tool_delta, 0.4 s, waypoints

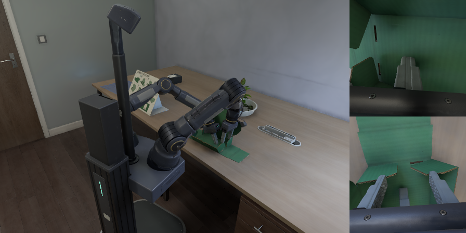R 314 768 1170, -13 99 -3, -70 -12 -70, 66. L 268 833 1229, 32 88 -36, -57 48 67, 0. Base. Camera 848, 0 46 89, 100 0 0

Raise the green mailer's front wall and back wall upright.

R502490519513500499465 L503506511499501499500 B500499500
